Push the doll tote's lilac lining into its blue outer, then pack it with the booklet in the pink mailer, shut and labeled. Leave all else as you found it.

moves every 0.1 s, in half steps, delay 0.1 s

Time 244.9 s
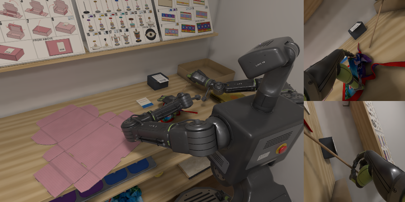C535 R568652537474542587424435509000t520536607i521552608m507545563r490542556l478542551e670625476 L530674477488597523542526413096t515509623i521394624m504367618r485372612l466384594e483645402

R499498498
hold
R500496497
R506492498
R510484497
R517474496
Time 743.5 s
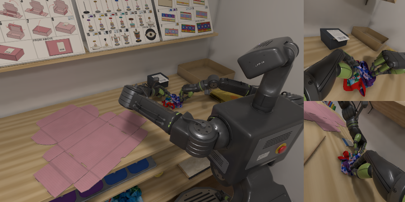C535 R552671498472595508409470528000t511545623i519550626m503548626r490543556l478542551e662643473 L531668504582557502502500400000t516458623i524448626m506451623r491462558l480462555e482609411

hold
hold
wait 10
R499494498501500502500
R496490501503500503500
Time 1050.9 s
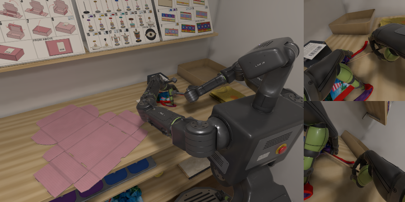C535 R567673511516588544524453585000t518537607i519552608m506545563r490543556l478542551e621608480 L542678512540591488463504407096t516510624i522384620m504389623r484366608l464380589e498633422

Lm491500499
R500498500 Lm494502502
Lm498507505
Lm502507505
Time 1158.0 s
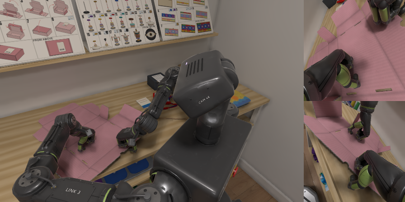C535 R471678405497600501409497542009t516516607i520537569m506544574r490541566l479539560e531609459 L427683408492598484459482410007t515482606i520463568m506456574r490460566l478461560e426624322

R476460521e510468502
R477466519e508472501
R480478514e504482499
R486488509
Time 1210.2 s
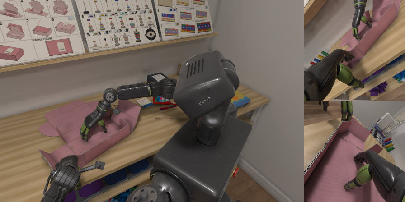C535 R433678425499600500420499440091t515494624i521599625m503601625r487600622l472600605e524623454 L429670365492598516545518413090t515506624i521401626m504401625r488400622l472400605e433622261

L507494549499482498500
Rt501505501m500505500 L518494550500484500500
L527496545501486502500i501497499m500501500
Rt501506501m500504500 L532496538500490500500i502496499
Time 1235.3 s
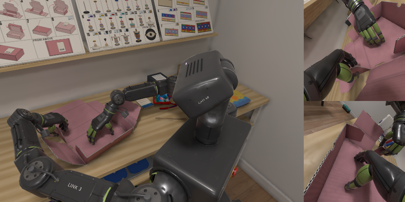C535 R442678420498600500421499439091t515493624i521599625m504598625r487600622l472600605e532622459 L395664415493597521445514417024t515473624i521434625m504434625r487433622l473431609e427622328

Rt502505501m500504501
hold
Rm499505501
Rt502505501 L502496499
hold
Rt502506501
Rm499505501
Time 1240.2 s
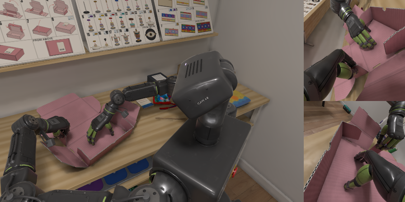C535 R442678420499600500421499438092t517494624i521599625m505603625r487600622l472600605e532622459 L402663408484595528441514420000t513460624i519449625m505447625r488445621l473450609e423624309

Rt498510502m496495501 L510502497
hold
Rt497510501m496494501
hold
Rm498493501 Lt510474488i503515493m500506497r500504498
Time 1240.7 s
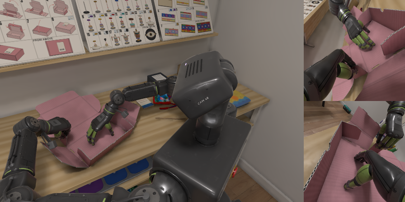C535 R442678419499600500421499438092t517493624i521599625m503602625r487600622l472600605e532622459 L403663407483594529441514420000t512460624i517449625m505447625r488445621l472450609e423624307

R505526506t496511502m498493502 Lt510476490i503514494
R505528506m499493502 Lt510478491i503513494m500505498r500503499
Rm499493502 Lt510479492i502512495
R505530506t495512502m499493502 L505502496t509480492i500510496m500504498r500502499
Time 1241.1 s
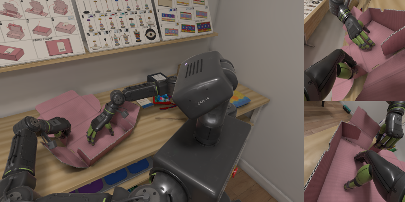C535 R442678419499600500421499439092t517493624i521599625m503601625r487600622l472600605e532622459 L403663407483594529441514420000t513461624i521449625m504447625r487445621l472450609e423624307

L503502495500500500500
Rm500492501 L504504492t509480492i499509496
Rt494513501 L504504489501502502500t509481493
L504506486500502503500
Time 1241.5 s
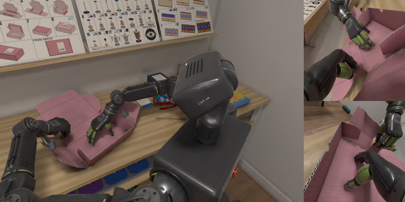C535 R442678419499600499421499439092t517493625i521599625m503601625r487600622l472600605e532622459 L403663406483594530441514420000t514461624i522449625m504447625r487445621l472450609e423625306

Rt494513501 L507506486501500504500
Rm500491502 L510508487502500506500r500501500
Rt493513502 L512510487504500507500e500500472
Rt493514502 L515512487504500507500
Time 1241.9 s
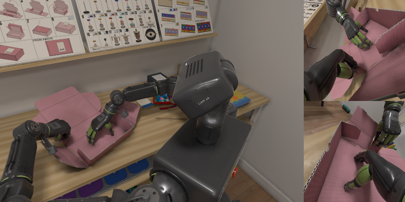C535 R442678419499600500421499439092t516493624i521599625m503601625r487600622l472600605e532622458 L403663404478592532440514421000t514461624i522448625m504447625r487445621l472450609e423625302

L518514487504500507500
Rt493514501m500490501 L518516487505500509500
L517516486505500509500t509482493m500504499r501503499
Rt493514501 L518518487504502507500
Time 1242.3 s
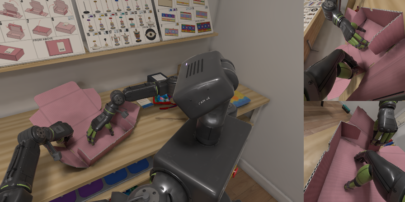C535 R442678419499600500420499439092t516493624i521599625m503601625r487600622l472600605e532622459 L406664401470587538439513422000t514461624i522448625m504447625r487445621l472450609e423626294

Rm501489501 L517520489502502506500
L515518490501500504500
Rt492515501 L512518493500500503500
L509516495
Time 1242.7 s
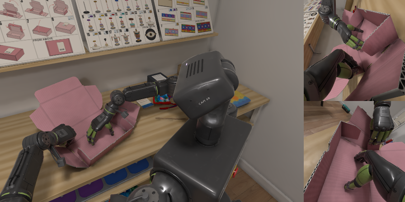C535 R442678419499600500420499440092t516493624i521599625m504601625r487600622l472600605e532622458 L408665400465584541438513422000t515461624i522448625m504447625r487445621l472450609e424627291

Rt492515502m501488502
Lr500502499l502501500
Rt492515502m501488501
Rm501488501
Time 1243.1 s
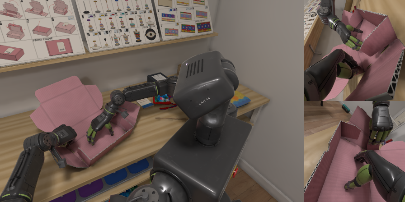C535 R442678419499600500420499440091t515494624i521599625m504600625r487600622l472600605e532622458 L408665400465584542438513423000t515461624i522448625m504447625r487445621l472450610e424627290

Rm501487501 L505514496
L506516495496498495500i498510496r500501500l503501499
L510520494495498494500
Rt493514501 L514526491492498491500
Rm500489501 L515532490490498488500
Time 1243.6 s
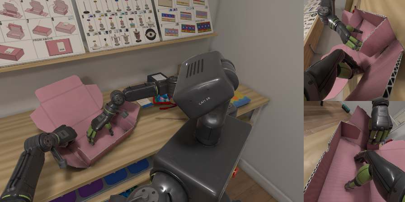C535 R442677419499600500420499440089t514494625i521599625m504599625r487600622l472600605e532622458 L409665399465584542439513422000t515461624i521449625m504447625r487445621l471449609e424627289

L515536487487498485500l506502499
Rt494513501 L515540487487498485500l509503498
L514544488486498483500t502481492i499509496r501502499l505501499
L511548488485500482500l506500500
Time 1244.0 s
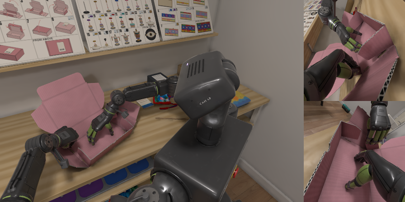C535 R443677419499600500420499440089t514495624i521599625m504598625r487600622l472600605e532622458 L412667398469587539440514421000t515462625i521449625m504447625r487444622l467448609e424627289

Rt495512501m501490501 L506544492487500485500
L505540493487498488500
Rm501491501
Rt496511501 L503540495488500489500
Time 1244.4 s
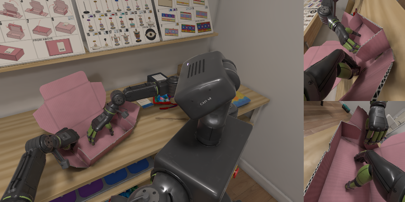C535 R443677419499600500420499440088t514495624i521599625m504598625r487600622l472600605e532622458 L413668397472589537441514420000t514461624i520448625m504446625r488444621l462446609e424627289

Rm501492501
hold
Rt497511501m501493501 L502538493489500491500
L502536493
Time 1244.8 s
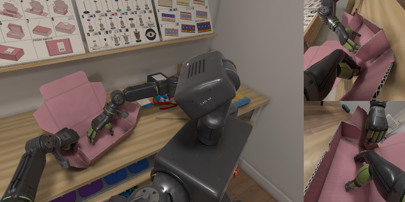C535 R443677419499600500420499440088t514495624i521599625m504598625r487600622l472600605e532622458 L413668397472589537441515421000t514461624i520448625m504446625r488444621l462446610e424628289

L502532496491500495500
Rm500494501 L503526497492500496500
Rt497510501 L503520497493500498500
Rt497510502 L503516497496500501500e499492498
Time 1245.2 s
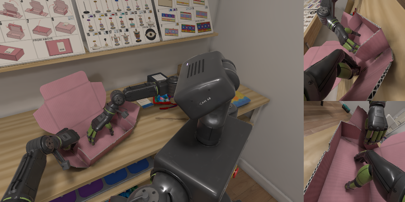C535 R442677419499600500420499440088t514495624i521599625m504597625r487600622l472600605e532622458 L413668397470588538441514421000t514461624i520448625m504446625r488444621l463446610e424628288

Rm500495502 L503512497497500500500e499492498
Rm500496502 L503510497497500500500e500500497
L503508497
Rm499497501
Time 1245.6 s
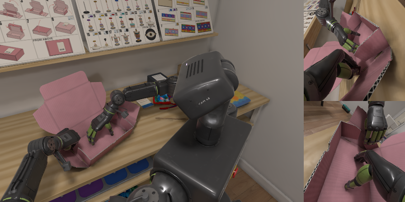C535 R442677419498600500420499439088t515495625i521599625m505597625r487600622l472600605e532622459 L413668397467586539440513421000t514461624i520448625m504446625r488444622l463447610e424626287

Rt497510501m499498501
Ll509502499
hold
Rm499499501 Li500508497l505493501
Rt497509501 Ll504492502
Lt503482493l504492502
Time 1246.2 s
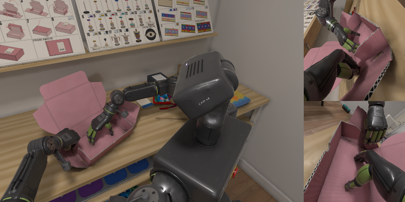C535 R442677420499600500421499439088t515495624i521599625m505597625r487600622l472600605e532622459 L413668397468587538440513421000t514460624i520448625m504446626r487444622l464441610e424626287

Rm499500501 Ll502492501
Lm501505497l499493501
Rm498501501 Ll499493500
Ll499493500
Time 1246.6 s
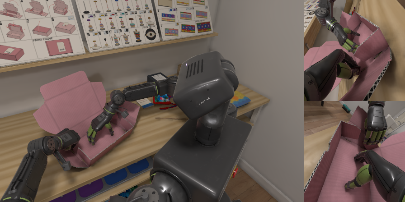C535 R442677420499600500421499439088t515495624i521599625m504598625r487600622l472600605e532622459 L413668397468587538440513421000t514460624i521448625m504446625r487444621l465432612e424626287

hold
Rt498508501m498502501
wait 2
L503508497
Rm498503501 L504510499497500497500
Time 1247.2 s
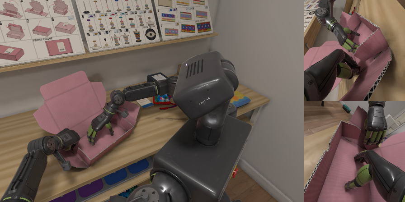C535 R442677420499600500421499439088t515495624i521599625m504598625r487600622l472600605e532622459 L413669397468587538440513421000t514460624i521448625m505446625r488444621l464427611e424626287

L505512496496500495500
L505514496496500495500
Rm498504501 L506516495495500494500
L506518495495500494500
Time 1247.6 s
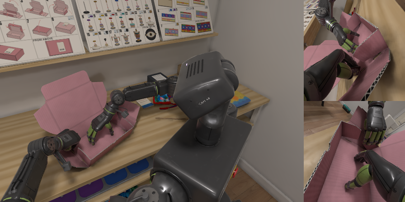C535 R443677420499600500421499439088t515495624i521599625m504598625r487600622l472600605e532622459 L414670396470588537441513421000t513460624i521448625m505446625r488444621l464427611e424627288

Rt498508501 L505516496
Rm498504501 L503514497
Rt499509501m498505501 L502512496496500498500
hold
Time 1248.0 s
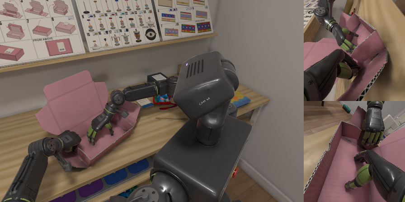C535 R443677420499600500421499439088t515496624i521599625m504598625r487600622l472600605e532622459 L414671396472589536441514421000t513460624i521448625m505446625r488444621l464427611e424627288

Rt499509502 L502510499497500497500
hold
Rt499509502m498505501
Rt499504500i500506499m498511500r500506500l500504498
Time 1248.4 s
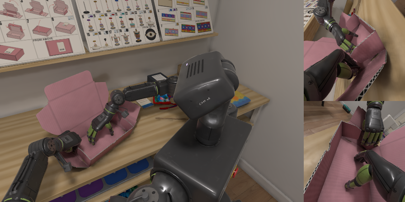C535 R443677420499600500421499439087t515496625i521599625m504598626r487600622l472600605e532622459 L415671396472589536441514421000t513460624i521448625m505446625r488444621l464427611e424628288

Rt500502500i500507499m498514500l500505497 L499510498496500498500
Rt500501500m498516499r500506500 L499512498496500495500
Rm499512499 L502516499494500492500
Rt499501500m500505499r500501500 L502520499492500491500
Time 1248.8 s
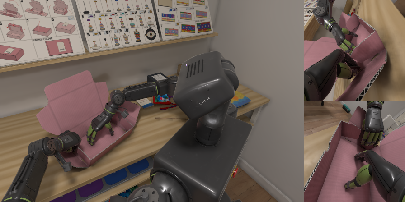C535 R442678420499600500421499439096t515495624i521606624m502610626r487606622l473603603e531622458 L415671396473590536441514421000t513460624i521448625m505446625r488444621l464427611e424628288

Rm500501500l499502499 L500520500492500491500
R508526504t499501500m501499500 L500518500494500492500
R507514502497496500500t499500500m501497500 L498516501495498494500
R510494499497494500500m502495500
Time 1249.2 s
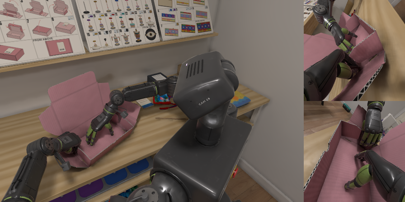C535 R442678420500600501421501439096t515495624i521606624m502615624r487607622l472604602e531622458 L415673395479592532441514420000t513460624i521448626m505446625r488444621l464427611e424628290

R512460495498492501500t500498499m502493501 L497510500
R511426491498494504500t501497499m501495501e509464508 L497508497497500500500
R515416493498504504500t501494499
R520426499497516503500m500498500
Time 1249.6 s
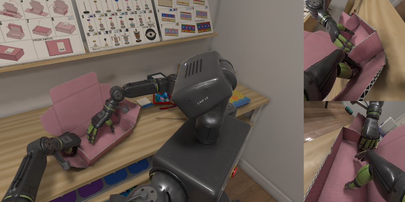C535 R444667419499600500423499436096t515493624i521606624m504608625r487607622l472605602e534615460 L415674396479593531442514420000t513459624i521447626m505446625r488444621l464427611e424628290

R525436502495528504500
R528444505497534505500t500499500
R528458508497536505500
R528472508497538505500
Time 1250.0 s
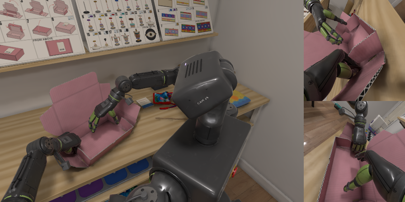C535 R449654419495600498411495454096t515488623i521606624m504606625r487607622l472605602e543608463 L415674396479593531442514420000t513459624i521447626m505446625r488444621l464427611e424628290

R529484510498538504500
R529492510498536504500e532484507
R529496510498538504500e532486507
R529496510500538506500
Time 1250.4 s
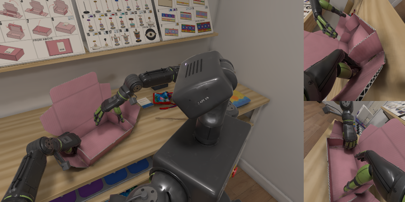C535 R455652421492600499403492478096t515488623i521606624m504606625r487607622l472605602e549606465 L415674396479593531442514420000t513459624i521447626m505446625r488444621l464427611e424628290

R529498510500538506500
R529496510498538504500
R528498508498536504500
R526500509501536504500
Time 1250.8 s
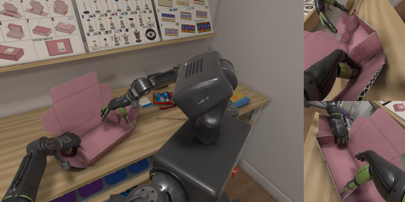C535 R461651424487599501401487510096t515488623i521606624m504606625r487607622l472605602e555605466 L415674396479593531442514420000t513459624i521447626m505446625r488444621l464427611e424628290

R525502511501536504500
R526504512501538504500
R526506512503538503500
R523506512503536503500e483498496
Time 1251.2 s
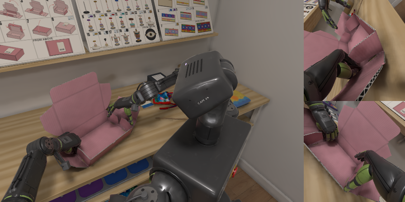C535 R466651427484599506408483534096t515488623i521606624m504606625r487607622l472605602e555606466 L415674396479593531442514420000t513459624i521447626m505446625r488444621l464427611e424628290

R522506510501534504500e483498496
R520504512501532504500e483500496
R516504510503526503500e485500497
R511502504503516500500
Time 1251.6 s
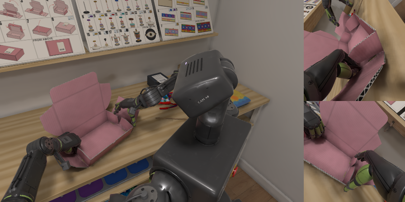C535 R471653430483598512422479559096t515488623i521606624m504606625r487607622l472605602e551606466 L415674396479593531442514420000t513459624i521447626m505446625r488444621l464427611e424628290

R506500500
R503498500500502500500 L499506498
hold
hold
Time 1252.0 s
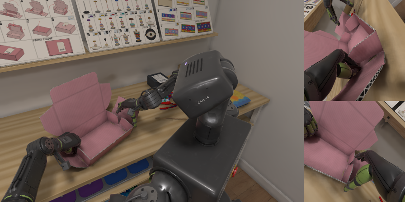C535 R472653431484598514425479563096t515488623i521606624m504606625r487607622l472605602e551606466 L415674396479593531442514420000t513459624i521447626m505446625r488444621l464427611e424628290

hold
hold
R502498499
R503498497
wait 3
Ri501505498m500508498r499508497l498502499
hold
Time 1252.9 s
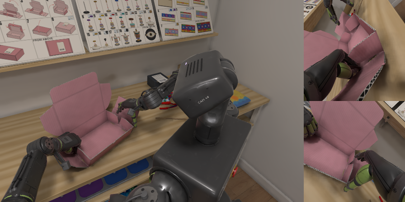C535 R473653431484598514425479563096t515488623i521606624m504606625r487607622l472605602e551606466 L415674396479593531442514420000t513459624i521447626m505446625r488444621l464427611e424628290

Ri501505498m500508498r499508497l498502499
Ri500505498m500506499r499506498l499502498
Ri500505498r500505498l499502498
Rm500504499
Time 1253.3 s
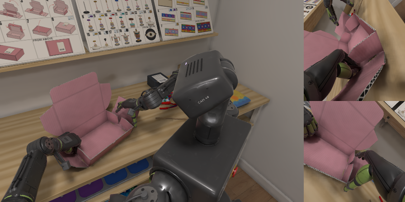C535 R473653431484598514425479563096t515488623i522613621m504616623r486617618l470607601e551606466 L415674396479593531442514420000t513459624i521447626m505446625r488444621l464427611e424628290

Ri500503498m500504499
Ri500505497l500503498
Rm500502500
Ri500502499m500502500
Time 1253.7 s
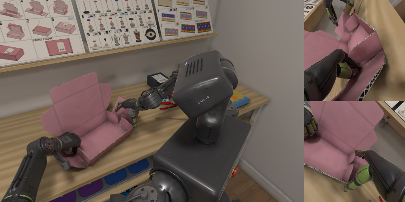C535 R473653431484598514425479563096t515488623i522617619m504621622r486620617l470606601e551606466 L415674396479593531442514420000t513459624i521447626m505446625r488444621l464427611e424628290

Rl499502498
Rl499502498
Ri501506496m500507497r499508496
Rm500508496l498502499
Ri501506496m500508496r499507496
Ri501504498m500507496
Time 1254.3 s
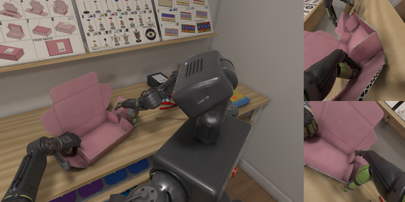C535 R473653431484598514425479563096t515488623i523625614m504630619r486627613l469607601e551606466 L415674396479593531442514420000t513459624i521447626m505446625r488444621l464427611e424628290

Rl499502498
Rm500504498l500502498
Rm500503499
hold
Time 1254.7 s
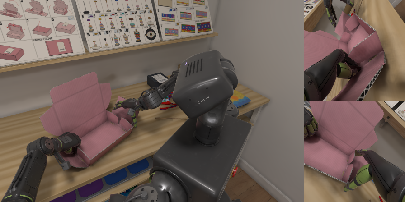C535 R473653431484598514425479563096t515488623i524628612m504639615r485629612l469607601e551606466 L415674396479593531442514420000t513459624i521447626m505446625r488444621l464427611e424628290

Rm500502499l499502498
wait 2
R502502496499506498500
R501506492499512498500l499502498
R497512484499520498500
R496520480497526497500
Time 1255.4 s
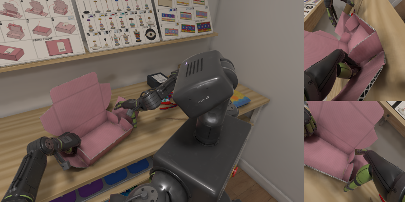C535 R473654430485598514428480566096t515488623i524628612m504639614r485629612l469606601e548607465 L415674396479593531442514420000t513459624i521447626m505446625r488444621l464427611e424628290

R495528481497526497500
R493532485499524498500
R489528493499518498500l500503498
R484522503499512498500
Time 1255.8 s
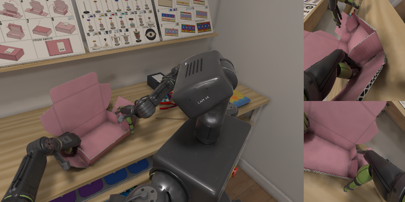C535 R471660426489598515442482579096t515488623i524628612m504639614r485629612l469606601e536611461 L415674396479593531442514420000t513459624i521447626m505446625r488444621l464427611e424628290

R478512508499510498500e481502490
R475504511497510500500l499502498e481498490
R474500509497510500500l499502498
R476500509497510500500
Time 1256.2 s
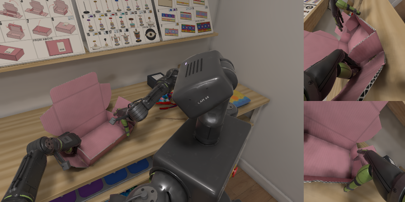C535 R467663427492599514449484584096t515488623i524628612m504639614r485629612l469607600e531612459 L415674396479593531442514420000t513459624i521447626m505446625r488444621l464427611e424628290

R481504508495508497500l499502498
R486506509492504496500
R491506505492502496500
R497504503495502497500l499502498
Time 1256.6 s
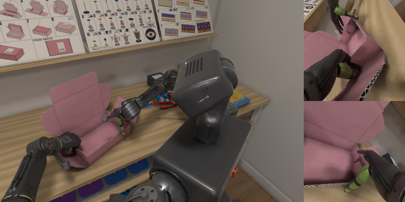C535 R462665429495599509453489588096t514487623i524628612m504639614r485629612l469606601e529613458 L415674396479593531442514420000t513459624i521447626m505446625r488444621l464427611e424628290

R498502501
R500500500500500500500
Rm501501500
hold
